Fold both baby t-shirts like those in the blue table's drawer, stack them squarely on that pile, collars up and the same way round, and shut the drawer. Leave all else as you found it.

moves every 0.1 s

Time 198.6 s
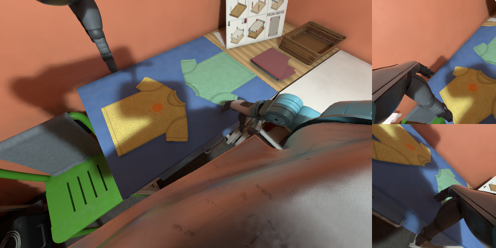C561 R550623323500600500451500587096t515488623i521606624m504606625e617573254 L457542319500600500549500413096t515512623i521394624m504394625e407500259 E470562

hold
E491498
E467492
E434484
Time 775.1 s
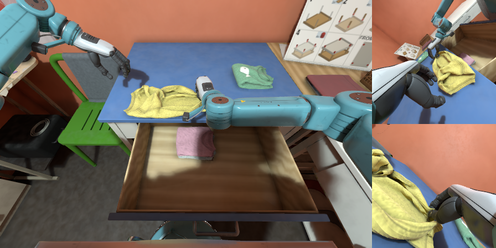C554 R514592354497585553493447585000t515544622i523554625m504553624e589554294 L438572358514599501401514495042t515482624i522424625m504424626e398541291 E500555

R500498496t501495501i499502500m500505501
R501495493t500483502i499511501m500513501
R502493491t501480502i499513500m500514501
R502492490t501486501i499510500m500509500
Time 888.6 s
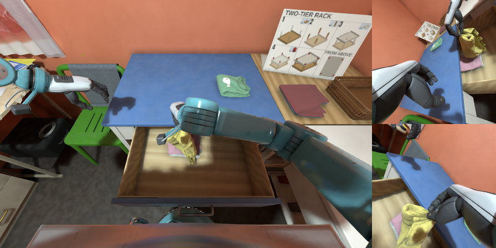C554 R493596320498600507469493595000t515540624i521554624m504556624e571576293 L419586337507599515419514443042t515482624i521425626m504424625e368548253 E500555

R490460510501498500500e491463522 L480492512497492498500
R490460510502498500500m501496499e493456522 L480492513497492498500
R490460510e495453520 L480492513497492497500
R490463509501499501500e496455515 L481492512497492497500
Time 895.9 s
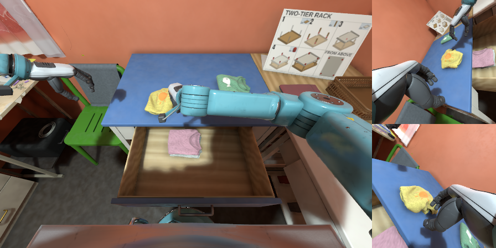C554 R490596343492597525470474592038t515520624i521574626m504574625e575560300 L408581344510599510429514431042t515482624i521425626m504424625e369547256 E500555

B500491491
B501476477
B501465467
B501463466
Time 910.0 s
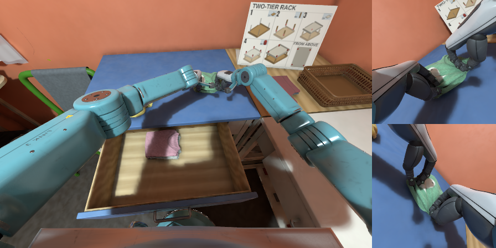C554 R542613386492598519461480590000t514548619i517556624m503559623e582575289 L517611386523595520494522403001t516459623i521443625m505443624e454558301 E500555

Ri502483492m501493498
R502501500500500500500t505519490i503482492 L500500500
R502497500500499500500t505520490e505496501 L500498500
R502493500500498500500m501493497 L500497501
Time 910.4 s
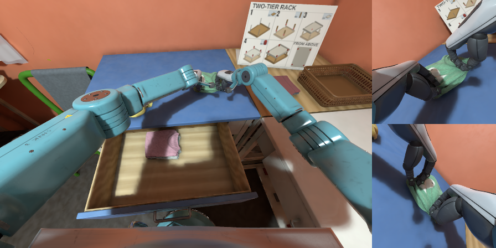C554 R542612386492598519460480589000t514548620i517556624m504559623e583575289 L517610386523595520494522403001t516459623i521443625m505443624e453558301 E500555

R501490500500498500500i503481492m501492497 L500497501
R500491500500498500500t505520489 L500497500
R500495500
Rt505521489i502480491
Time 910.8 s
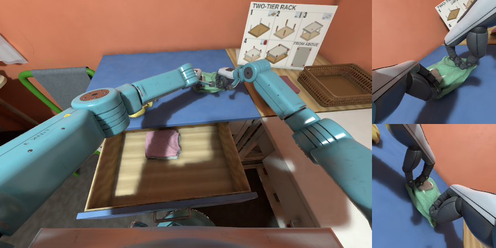C554 R542609386491598519458480588000t514549620i518555624m504558624e584573290 L517610386523595520494522403001t516459623i521443625m504443624e453557301 E500555

hold
Rm501491497
hold
Rt504521488
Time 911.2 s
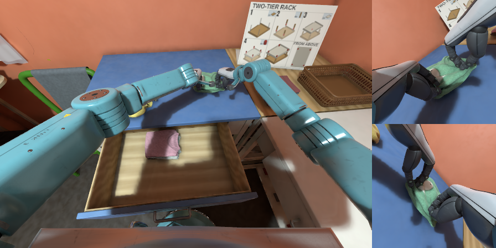C554 R542609386491598519458479588000t515549620i520555625m504558624e584573290 L517610386523595520494522403001t516459623i521443625m504443624e453557301 E500555

Rt504522488i499480490
Rm501491496
hold
Rm500490495
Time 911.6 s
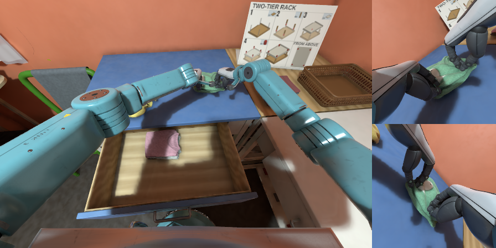C554 R542609386491598519458479588000t515550620i523553624m505559625e584573290 L517610386523595520494522403001t516459623i521443625m504443624e453557301 E500555

Ri496482491
hold
hold
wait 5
Ri497481491
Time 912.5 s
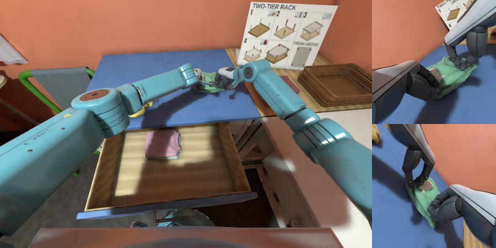C554 R542609386491598519458479588000t515551620i522553624m503558624e584573290 L517610386523595520494522403001t516459623i521443625m504443624e453557301 E500555

hold
hold
Rt505521488
Ri498481490 L500500500
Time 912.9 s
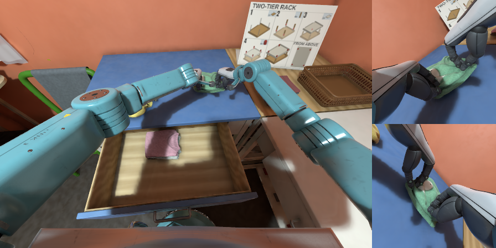C554 R542609386491598519458479588000t514551620i522553624m503558624e584573290 L517610386523595520494522403001t516459623i521443625m504443624e453557301 E500555

hold
hold
hold
hold
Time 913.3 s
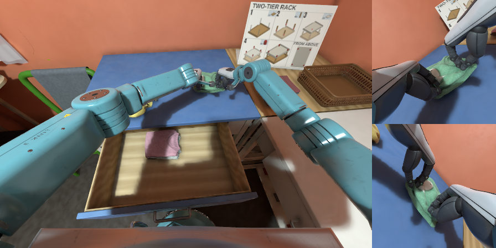C554 R542609386491598519458479588000t514551620i521553624m503558624e584573290 L517610386523595520494522403001t516459623i521443625m504443624e453557301 E500555

hold
hold
hold
hold
hold
hold
hold
Rm502489495
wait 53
Rt506520489
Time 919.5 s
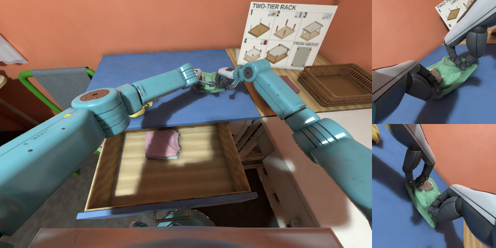C554 R542609386491598519458479588000t513552619i521552624m504559625e584573290 L517610386523595520494522403001t516459623i521443625m504443624e453557301 E500555

hold
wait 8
R500499500i499482491
R500498500t505511494i499488494m501491496
Rt503492502i500502499m501499498
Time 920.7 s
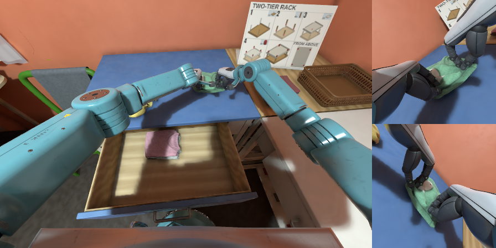C554 R542609386491598519458479588000t513552619i521553624m504559626e584573290 L517610386523595520494522403001t516459623i521443625m504443624e453557301 E500555

R500498500t502484505i501505501m500499500
R500498500t502477505i500510501m500505499
R500498500t503480505i500506501m500502500
R500498500t501487501i500508500m500506500
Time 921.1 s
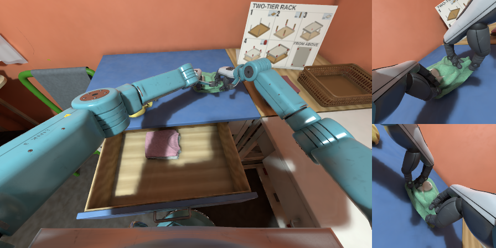C554 R542608386491598519458479588015t515532624i521561625m504562625e584573290 L517610386523595520494522403001t516459623i521443625m504443624e453557301 E500555

R499498500501500501500t500490500i500511500m500509500
R496498497505500506500t499491500i500512500m500511500 L500497500
R492498492509500511500 L500494500
R490498490510500514500 L500492500
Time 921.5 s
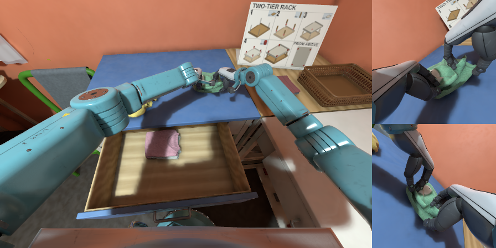C554 R539607384482595527461468586038t515521625i521573625m504573625e587577287 L517608386523595520493522403001t516459623i521443625m504443624e453557301 E500555

R489497490511501515500 L500493499
R489498490511501515500 L500493500
R490499490510500514500 L500493500
R493503493507500509500 L500494499
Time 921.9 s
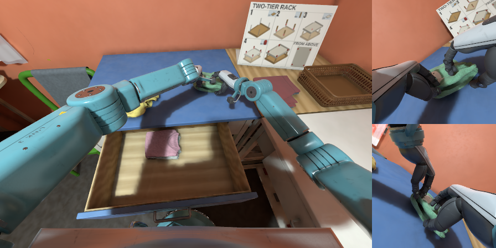C554 R535606381464584540469449580039t515520625i521574625m504574625e589585278 L517605386523595520494522403001t516459623i521443625m504443625e452556302 E500555

R496508496 L500495499
R497511498 L501496499
R498510498 L500496500
R499507498 L500497500
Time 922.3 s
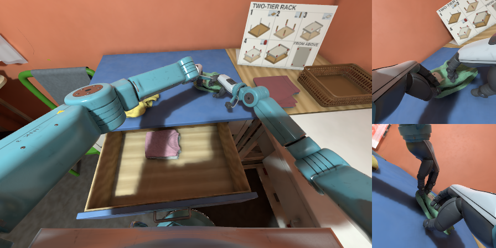C554 R533609380463583541470447580039t515520625i521574625m504574625e588587276 L517603385523595520494522403001t516459623i521443625m504443625e451555302 E500555

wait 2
Rt501499500
hold
R501498499 L500502500
R503493496 L500504500
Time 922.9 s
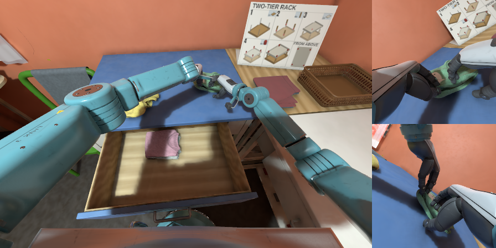C554 R534609379463583541470447580039t515520625i521574625m504574625e589587275 L517604385523595520494522403001t516459623i521443625m504443625e451555302 E500555

R506488494 L500506500
R507486494 L500506500
R510486495498498498500t500498500i500502500m500502500 L500506499
R516485496494496495500 L500507499
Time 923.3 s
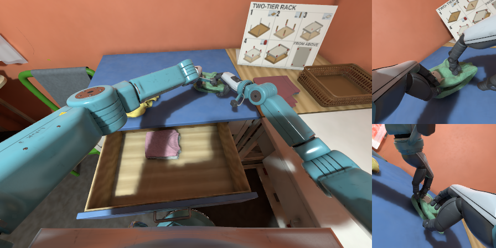C554 R538604377464585539468449580041t515519625i521575625m504575625e592586274 L517606385523595520494522403001t516459623i521443625m504443625e452556302 E500555

R521484497491494493500 L500508499
R522485497490494492500 L500508499
R516488494493494493500t500498500i500502500m500502500 L497506496
R506492490496495495500 L492503490
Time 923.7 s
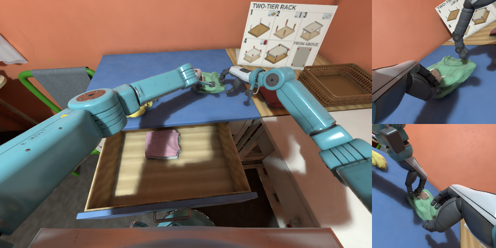C554 R545599374470592526457462582045t515517625i521577625m504577625e599577278 L516609384523595520494522403001t516459623i521443625m504443625e451558301 E500555

R498496487499495497500 L488501485
R495497486500495497500 L486500484e471502502
R494497486500495497500 L487500484
R495497486500496497500 L487500484
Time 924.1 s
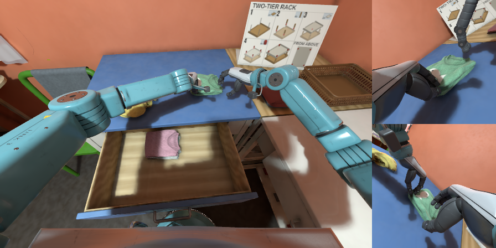C554 R543597368473593524450465579046t515516625i521578625m504578625e602576276 L511609377523595521494523403001t516459623i521444625m504443625e440559302 E500555

R495497486500496498500 L487500483
R495497486501496498500 L487500483
R496497489500496498500 L490500487
hold
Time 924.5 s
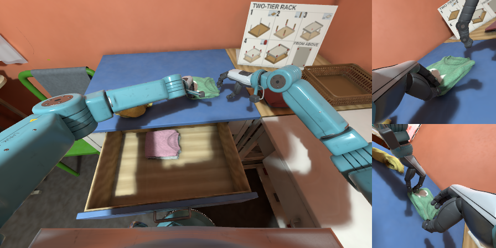C554 R542596364474594524445466576047t515516625i521578625m504578625e604576275 L507609372523595521494523403001t516459623i521444625m504443625e431561301 E500555

hold
L500500500
hold
R499500499t500499500i500501500m500501500 L498500499
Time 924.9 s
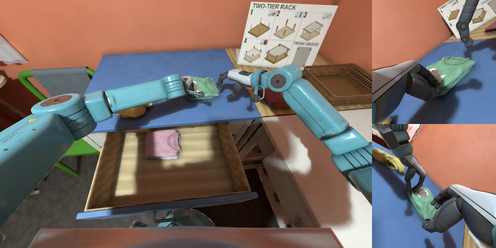C554 R542596363474594523445466576047t515516625i521578625m504578625e604576275 L506609371523595520494522403001t516459623i521444625m504443625e430561301 E500555

R496500493501498500500 L494500492
R492500488502496499500 L488501485
R489500484502495499500t500499500 L485500481501500500500e477501495
R489500484502495499500 L484500481
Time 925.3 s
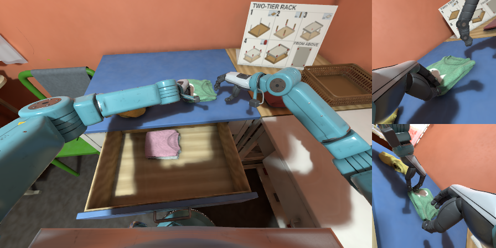C554 R539596359474594524441465573048t515515625i521578625m504579625e605577273 L502609366523595521494523403001t516459623i521444625m504443625e424562299 E500555

R490501484502495500500 L484500481501500500500
R490501484502495500500 L484501481
R489500484502496499500 L484500481501499500500
R489500485502496499500 L485500481
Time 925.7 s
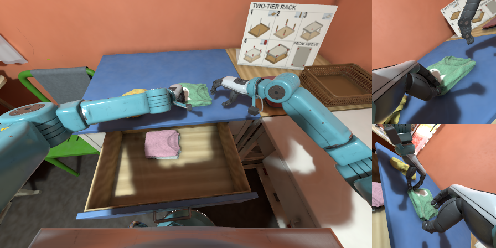C554 R534596352473593525436463567049t515515625i521578625m504579625e606578270 L495609358523595523495525403001t516459623i521444625m504443625e415563296 E500555

R489500485502495499500 L485500481
R490500485502495499500t500499500i500501500m500501500 L485500480500500500500e481499491
R490501485501495500500 L486500481501500500500e482498492
R490502485501495500500 L487501482
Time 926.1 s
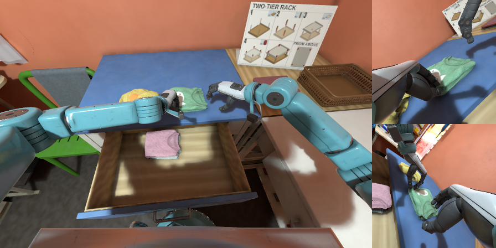C554 R529597346472593526431462561050t515514625i521579625m504579625e607579269 L489609350523594524495526404001t516459623i521444625m504443625e407564292 E500555

R490502486502496500500 L488501483
R491502486502496500500 L488500483500500500500
R491502485501496500500 L489500482501500500500
R491502486501496499500 L489501483
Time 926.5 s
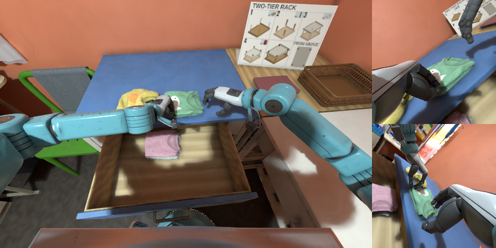C554 R526597340471592526428461557050t515514625i521579625m504579625e608580266 L484609343523594525495527404001t516459623i521444625m504443625e401564288 E500555

R490502486502496499500 L488501483
R490502486502496500500 L488501483
R490502486502496500500 L488501482501500500500
R491502486502496500500 L489500482
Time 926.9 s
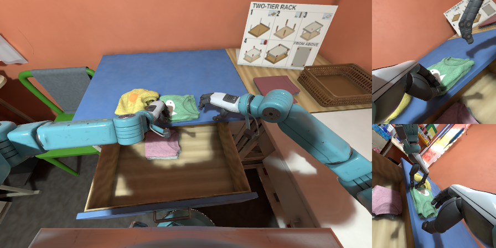C554 R522598335470592527424460552050t515514625i521579625m504579625e608581265 L480609336523594526495528404001t516459623i521444625m504443625e395565284 E500555

R490502486501496500500 L489501482e488498490
R491502486501496500500 L489500484e489497491
R494502491501497500500 L493500490e493498494
Le498500498
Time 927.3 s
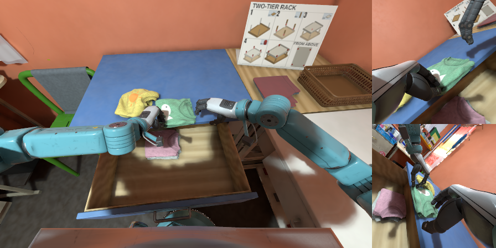C554 R518599330469591528422459547050t515514625i521579625m504579625e608583263 L475609330523594526495528404001t516459623i521444625m504443625e391565280 E500555

L500501500
hold
hold
R497505497503500503500t500501500m500499500 L499500498
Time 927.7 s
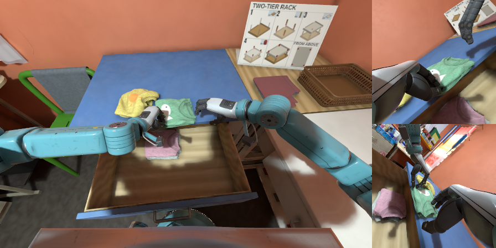C554 R518599330469591528422459547050t515514625i521579625m504579625e608582263 L475609330523594526495528404001t516459623i521444625m504443625e391565280 E500555

R493511495506499506500 L498500497
R491515493508499508500 L497501496501499500500
R491515493508499508500 L497501496
R491515493508499508500 L497501496500500500500
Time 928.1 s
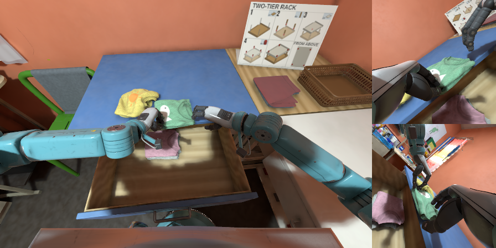C554 R514604327459583537426446540049t515515625i521579625m504579625e607587256 L474610328523594527496529404001t516459623i521444625m504443625e390565279 E500555

R491514493508499508500 L497500496
R491515493508499508500 L498500496
R491515494507499507500 L498500496
R492512498505499504500
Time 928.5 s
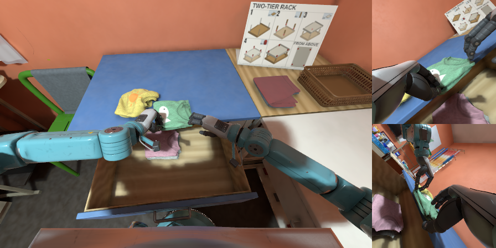C554 R510610325450574545432435533049t515515625i521579625m504579625e607589252 L473610327523594527495528404001t516459623i521444625m504443625e389565278 E500555

R492509503
R493507506
R493507507
R493504507
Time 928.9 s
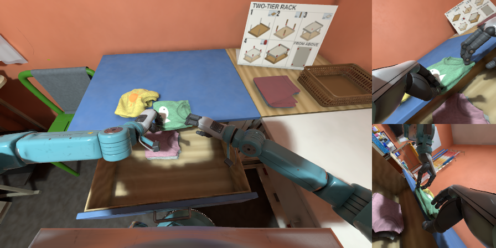C554 R507613327450574545432434532049t515515625i521579625m504579625e604591254 L473610327523594527495528404001t516459623i521444625m504443625e388565277 E500555

R492501508
R492500508
R491500508
R492500509
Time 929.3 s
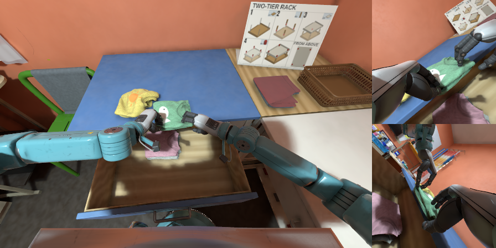C554 R504613331450574545432434532049t515515625i521579625m504579625e601592257 L473610327523594527495528404001t516459623i521444625m504443625e388565277 E500555

R492500508
R495500505
hold
hold
hold
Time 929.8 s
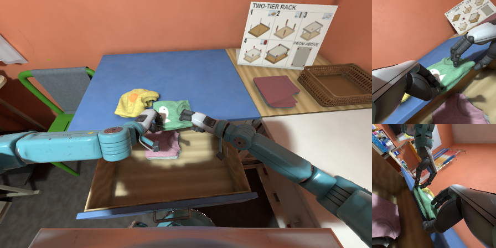C554 R502613333450574545432434532049t515515625i521579625m504579625e599592259 L473610327523594527495528404001t516459623i521444625m504443625e388565277 E500555

R500503500
R500505500
R499504501
R497501502
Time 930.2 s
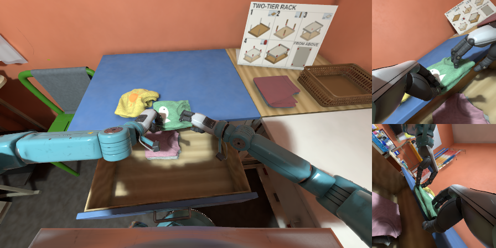C554 R502614333450574545432434532049t515515625i521579625m504579625e598592259 L473610327523594527495528404001t516459623i521444625m504443625e388565277 E500555

R495499503
R496499503
hold
R499500500
Rt500502500i500498500m500498500
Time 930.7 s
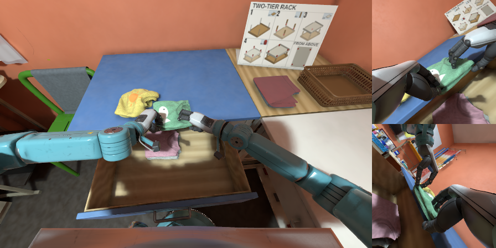C554 R500614334450574545432434532049t515515625i521579625m504578625e597593260 L473610327523594527495528404001t516459623i521444625m504443625e388565277 E500555

Rt500505499i500497500
R500499500t501513498i500492499m500496499
Rt501518497i500489499m500494499
Rt501512498i500492499
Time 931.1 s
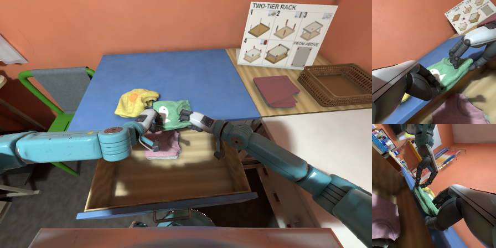C554 R500614334450574545432434532031t516527623i521571624m504574625e597593260 L473610327523594527495528404001t516459623i521444625m504443625e388565277 E500555

Rt500504500m500496500
Rt500499501i500499500m500497500
R500499500t499497501i500500501
Rt499496501i500501501
R500499500t499494501i500503501m500501501
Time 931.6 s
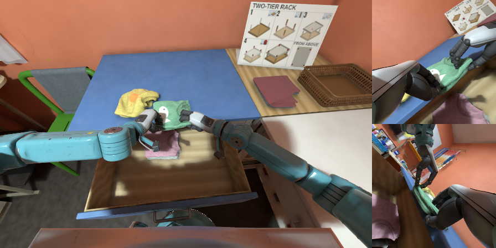C554 R500614334450574545432434532025t516529623i521568625m504569624e597593260 L473610327523594527495528404001t516459623i521444625m504443625e388565277 E500555

Rt500493501i500503501m500502501
Rt500497501i500500501m500500501
R500499500i500499500m500499500
Rt500501500i500498500
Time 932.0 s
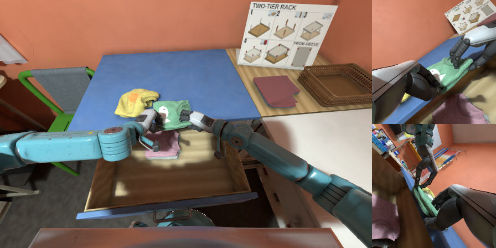C554 R500613334450574545432434532031t515524625i521569626m504570625e597593260 L473610327523594527495528404001t516459623i521444625m504443625e388565277 E500555

R500499500t501511498i500492498m500496499
Rt501518495i499488497m500494498
Rt501519495i499488497m500493498
Rt501514495i500491497m500494498
